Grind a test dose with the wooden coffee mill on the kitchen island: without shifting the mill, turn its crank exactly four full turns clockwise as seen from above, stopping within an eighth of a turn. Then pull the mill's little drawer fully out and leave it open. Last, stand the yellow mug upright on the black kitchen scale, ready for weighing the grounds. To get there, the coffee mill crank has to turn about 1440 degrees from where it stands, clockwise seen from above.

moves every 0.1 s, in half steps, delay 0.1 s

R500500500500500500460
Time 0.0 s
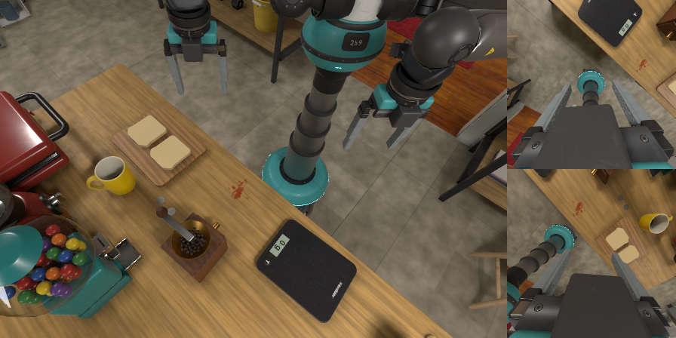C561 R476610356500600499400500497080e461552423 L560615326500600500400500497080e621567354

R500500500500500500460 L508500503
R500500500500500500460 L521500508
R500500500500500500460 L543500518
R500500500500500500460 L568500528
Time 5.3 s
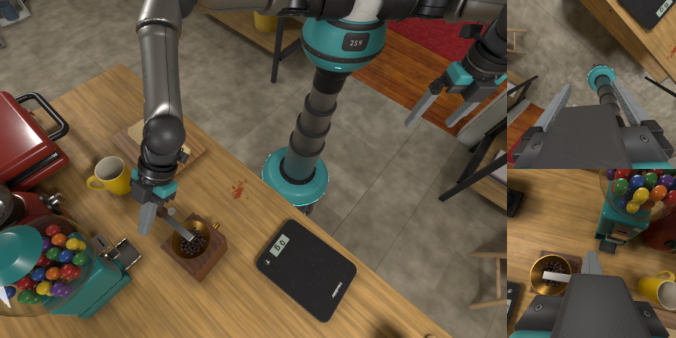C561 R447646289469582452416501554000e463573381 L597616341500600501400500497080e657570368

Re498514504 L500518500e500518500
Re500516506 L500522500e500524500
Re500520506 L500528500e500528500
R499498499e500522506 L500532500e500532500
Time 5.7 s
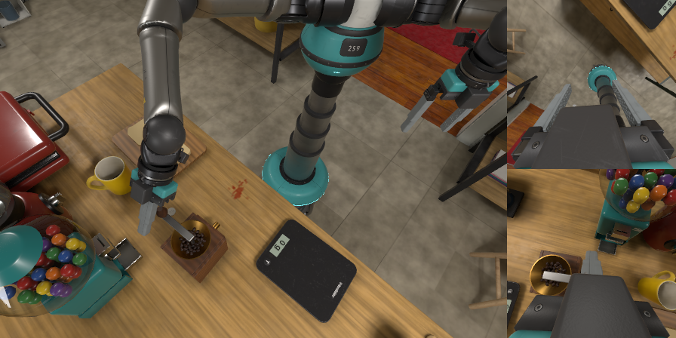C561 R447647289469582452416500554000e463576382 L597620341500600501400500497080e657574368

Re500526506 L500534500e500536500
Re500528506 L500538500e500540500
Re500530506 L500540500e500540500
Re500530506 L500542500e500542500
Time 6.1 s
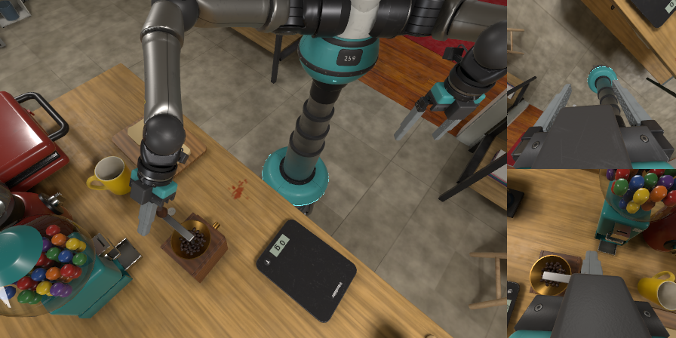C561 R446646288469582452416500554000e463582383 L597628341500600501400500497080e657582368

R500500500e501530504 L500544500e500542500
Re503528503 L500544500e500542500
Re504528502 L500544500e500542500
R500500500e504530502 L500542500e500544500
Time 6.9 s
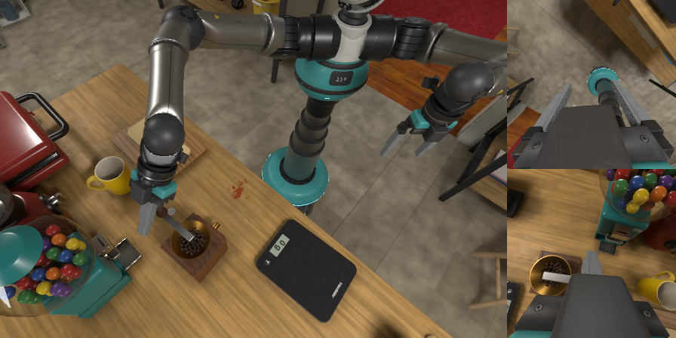C561 R446646289469582452416500554000e464594385 L597646341500600501400500497080e657600368

Re504518499 L500526500e500526500
R500500497 L500524500e500522500
L500518500e500516500
R500502500 L500512500e500510500
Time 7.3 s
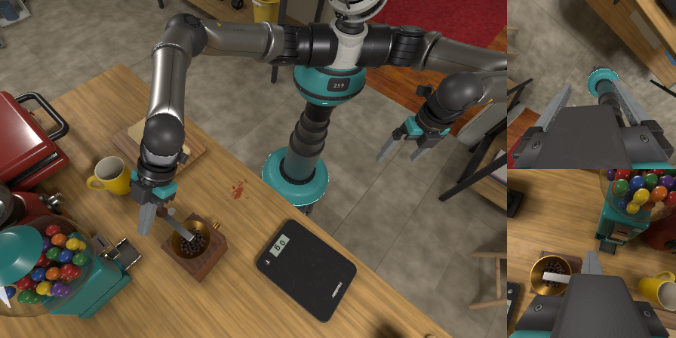C561 R447646288469582451416500554000e465598385 L597652341500600501400500497080e657606368

L500506500e500506500
hold
hold
R501502504
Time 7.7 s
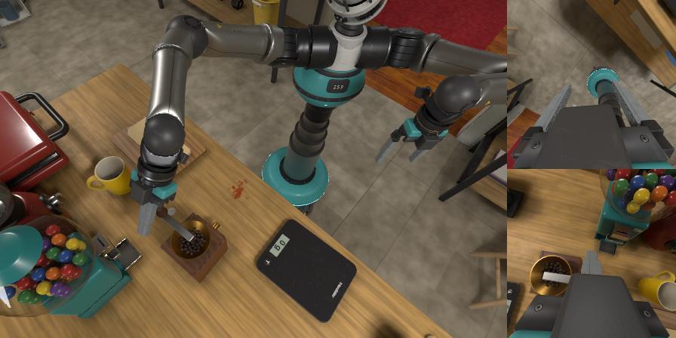C561 R447646289469582452416500554000e465599385 L597653341500600501400500497080e657607368

R509502527497496503500
R520502555494490503500
R549500572491484502500
R576502572490480504500
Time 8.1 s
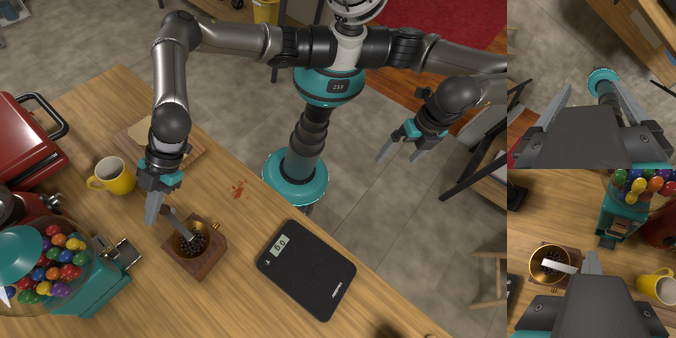C561 R449646296470580447413501550000e461601393 L597653341500600501400500497080e657607368

R599502556488480505500
R609500537488480505500
R613500509488482505500e503494494
R611498480490484504500e520454468
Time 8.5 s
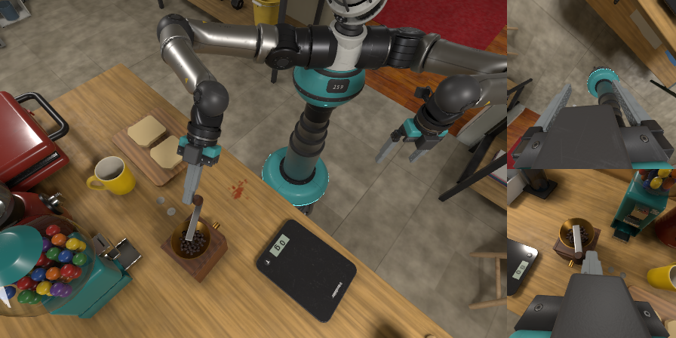C561 R470646307475573437407501537000e454611405 L597653341500600501400500497080e657607368

R600500450494488503500e544422439
R582500426e564420415
R556500407e570440410
R527500392e567466413
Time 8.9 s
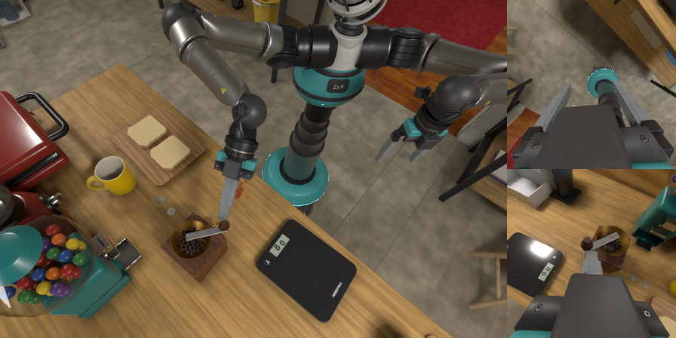C561 R490647295478571433405499531000e462597393 L597653341500600500400500497080e657607368

R494500389500500500500e556492422
R467498392
R440498403
R418496418
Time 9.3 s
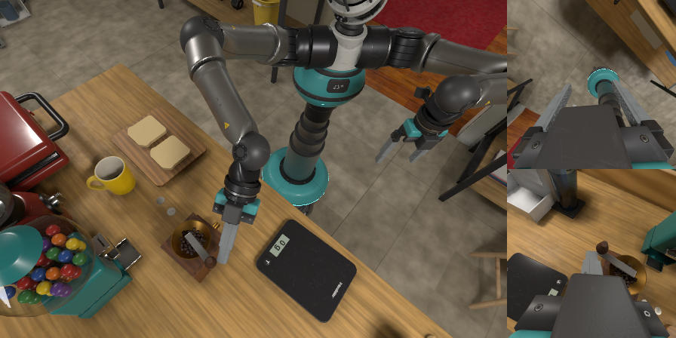C561 R488647272478571433405500531000e475594376 L597653341500600500400500497080e657607368

R397498442
R384498464499500501500
R380500495
R384500524
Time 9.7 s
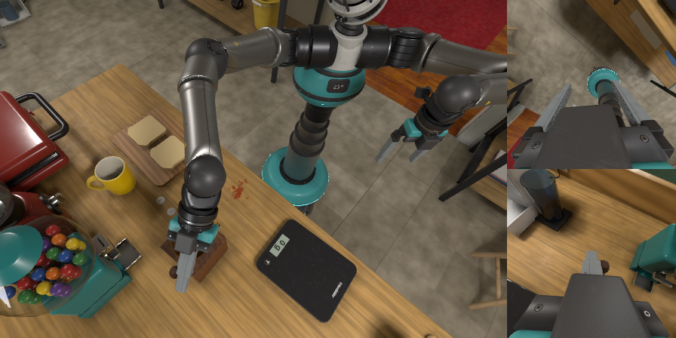C561 R468647261479571433405500530000e477601369 L597653341500600500400500497080e657607368

R399500556
R418500579
R447502599
R476502608
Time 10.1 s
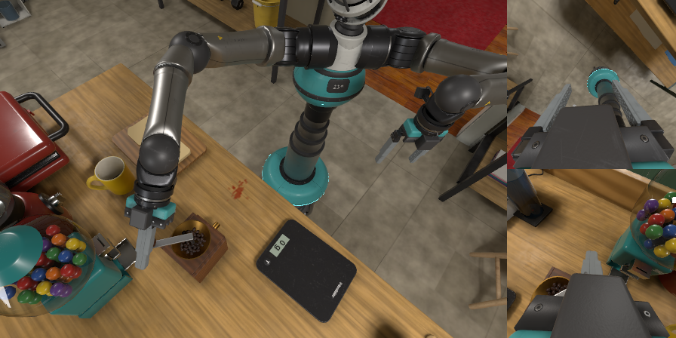C561 R448646274478570432405500530000e466605379 L597653341500600501400500497080e657607368

R510504610501500499500
R539504605
R565504592
R583500576
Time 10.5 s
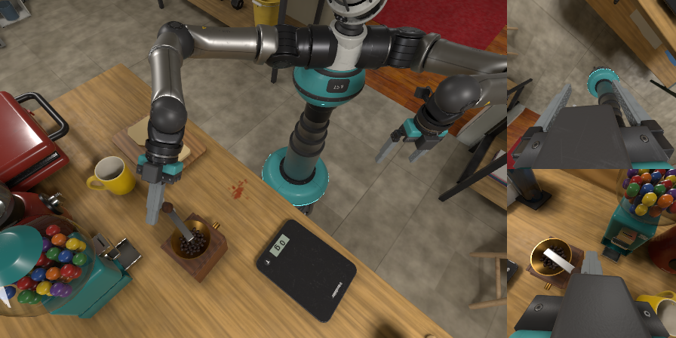C561 R451646297479570432405500530000e454613402 L597653341500600501400500497080e657607368

R598498555
R607498532e502488493
R612498501500500500500e516442464
R607500476e530414443
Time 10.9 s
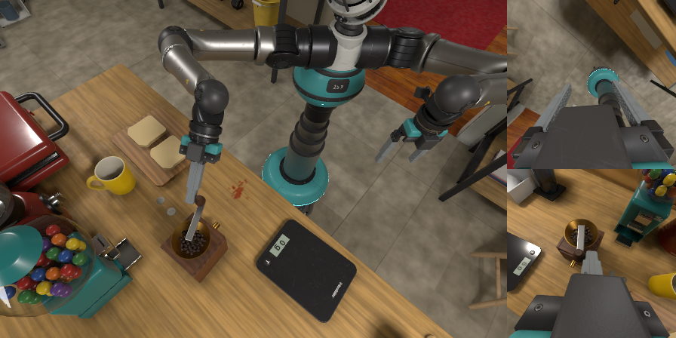C561 R472647307478570432405500531000e452620406 L597653341500600501400500497080e657607368

R584498456
R559500452
R530498468
hold
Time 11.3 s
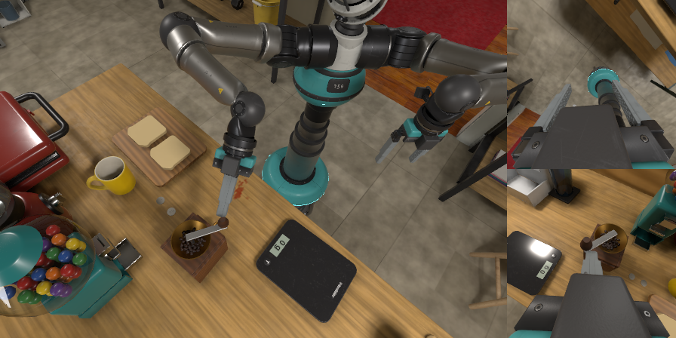C561 R488647299478571433405499531000e459603394 L597653341500600501400500497080e657607368

R499498499
hold
hold
R500500500
R506500489
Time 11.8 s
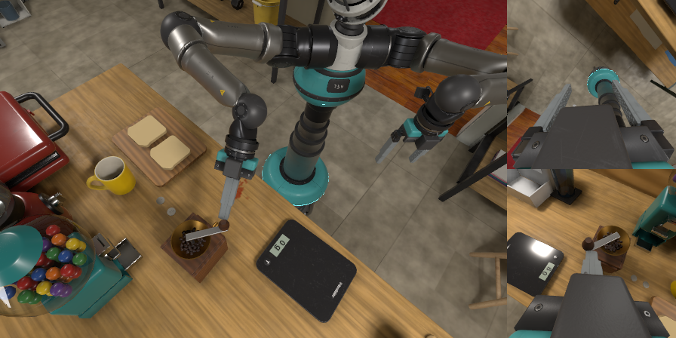C561 R488646298478571433405500530000e460602392 L597653341500600501400500497080e657607368

R517500471
R520500442
R513500410
R493500393
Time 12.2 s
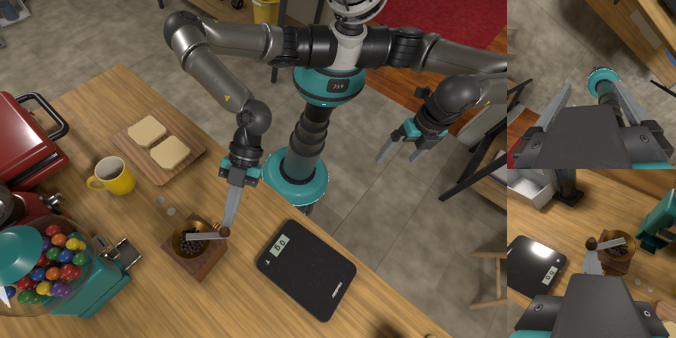C561 R491647292478571433405500531000e465598387 L597653341500600501400500497080e657607368

R467500395
R442500406
R420498421499500501500
R404498441
